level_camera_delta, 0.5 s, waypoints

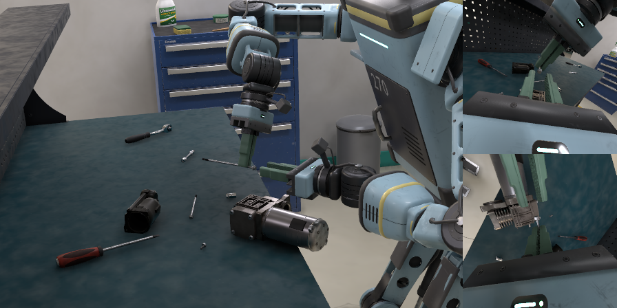R 2 527 1389, -22 91 -35, -48 -42 -77, 3. L 54 534 1351, -84 0 55, 55 0 84, 21. Base. Camera 697, -2 34 94, 100 5 0

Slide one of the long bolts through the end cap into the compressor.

R499500501500500500497 L478502515497496496500 B500500500
